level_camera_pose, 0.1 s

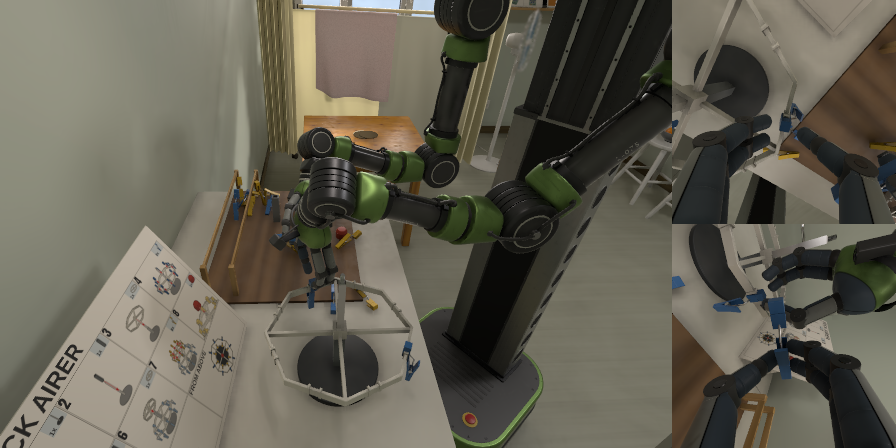R -80 492 640, -22 24 -94, -12 -97 -22, 7, tips 0 -13 146, 12 11 147, -12 12 146. L -30 517 546, 3 100 -3, -56 5 83, 28, tips 0 23 145, 12 -22 146, -12 -22 146. Base. Camera 662, 2 58 81, 100 -3 0
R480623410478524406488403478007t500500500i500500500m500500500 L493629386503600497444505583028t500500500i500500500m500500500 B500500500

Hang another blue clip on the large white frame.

R480623410478524406488403478000t500508497i500493497m500493497 L497625383490600500453495588028
